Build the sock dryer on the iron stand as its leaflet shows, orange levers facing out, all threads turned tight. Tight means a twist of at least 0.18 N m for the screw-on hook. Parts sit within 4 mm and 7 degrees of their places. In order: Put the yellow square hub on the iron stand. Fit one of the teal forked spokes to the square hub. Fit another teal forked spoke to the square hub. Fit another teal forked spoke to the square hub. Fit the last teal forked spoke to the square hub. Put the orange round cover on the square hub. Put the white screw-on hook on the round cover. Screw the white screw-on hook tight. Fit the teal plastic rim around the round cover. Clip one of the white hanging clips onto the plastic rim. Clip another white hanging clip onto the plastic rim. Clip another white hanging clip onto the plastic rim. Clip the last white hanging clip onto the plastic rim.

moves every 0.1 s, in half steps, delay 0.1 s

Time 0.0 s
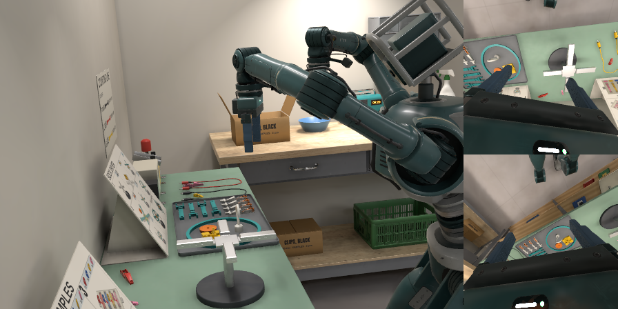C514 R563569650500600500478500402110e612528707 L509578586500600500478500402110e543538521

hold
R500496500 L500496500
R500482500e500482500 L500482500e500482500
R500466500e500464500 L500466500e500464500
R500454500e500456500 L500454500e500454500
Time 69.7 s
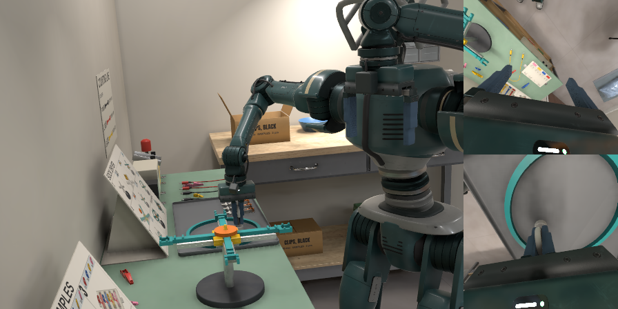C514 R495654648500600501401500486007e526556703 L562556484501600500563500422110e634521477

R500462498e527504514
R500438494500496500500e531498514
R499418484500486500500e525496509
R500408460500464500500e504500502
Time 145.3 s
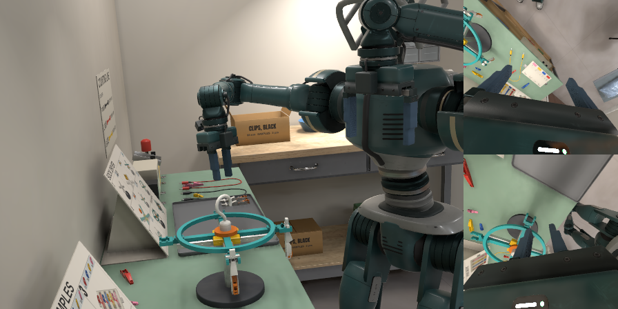C514 R487602603509599492565501576034e503555684 L562555484501600500563500422110e634522477

R493536619500474496500
R493538621500474496500
R493540621500474496500e584536559
R495540620500474494500e579532549
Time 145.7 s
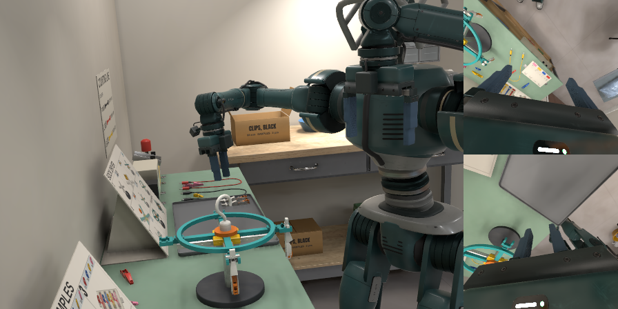C514 R486610629513599492550500587034e521562700 L562556484501600500563500422110e634522477

R495542617500474496500e570528536
R493544619500474496500e568522530
R493544617500474496500
R495546617500472496500
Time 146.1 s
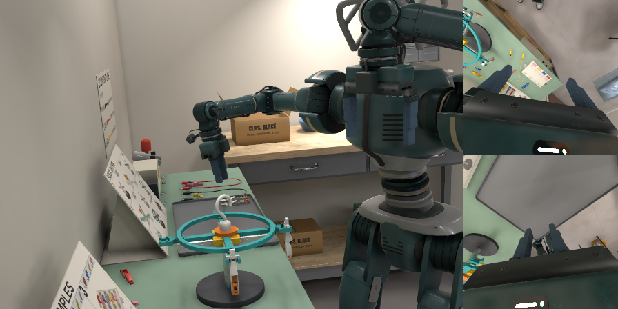C514 R484618652517598494534500594034e532567705 L562555484501600500563500422110e634522477

R495548617500472496500
R493550617500474496500e529506508
R493552615500474496500e518506505
R493554613500472496500e506502502
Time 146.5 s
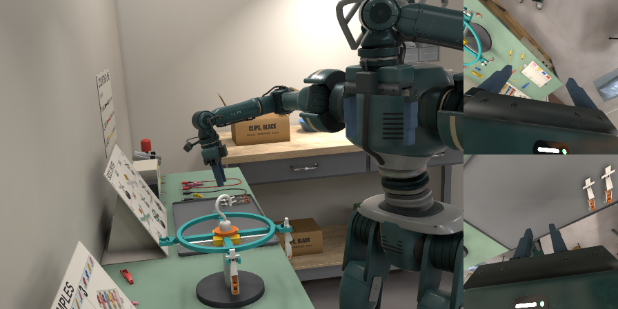C514 R483629677521598497515500599034e541567708 L562556484501600500563500422110e634521477

R492556611500470496500e494500498
R494558603502470496500
R493560591502472496500
R493554560502482498500
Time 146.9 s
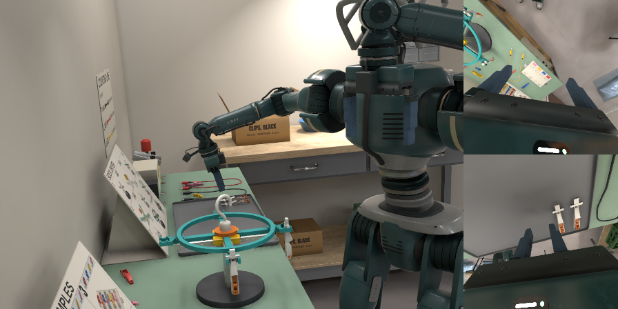C514 R481641701525597501494500600034e541567708 L562555484500600500563500422110e634521477

R496544530500492500500 L500500500
R497524510
hold
hold
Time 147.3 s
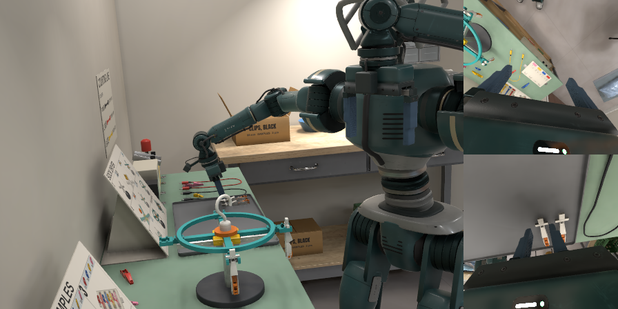C514 R480650710526596503486500599034e536567707 L562555484501600500563500422110e634521477

hold
hold
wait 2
R496518498500498500500
R492534498e479508491
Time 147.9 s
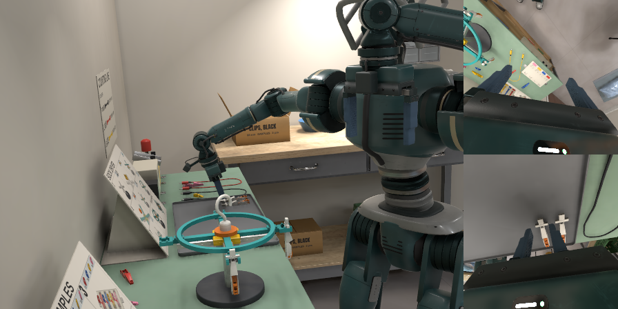C514 R480650710526597504486500599034e536567706 L562555484501600500563500422110e634521477

R494536498e479510491
R498530500e490508495
R500522500e494506496
R502516500e490500497
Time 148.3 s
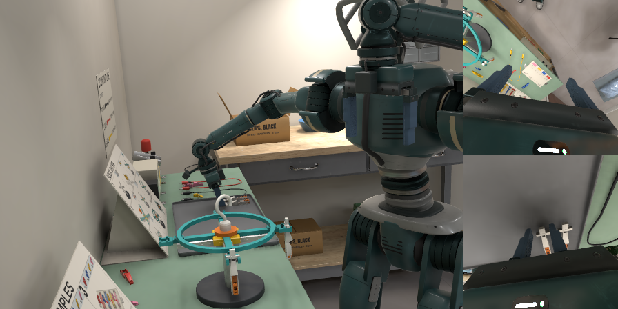C514 R479657710526597504485500599034e533569705 L562556484501600500563500422110e634522477

R500510500e492496496
Re496500498
hold
hold
